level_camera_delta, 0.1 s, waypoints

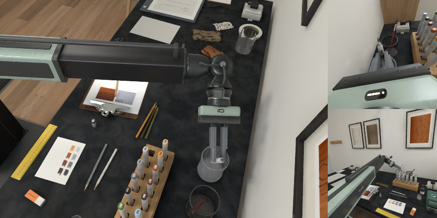R 173 653 306, -2 52 -86, -100 0 2, 15. Camera 1534, 3 81 58, 100 -3 0

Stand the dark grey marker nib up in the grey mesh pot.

R500534500498500500485
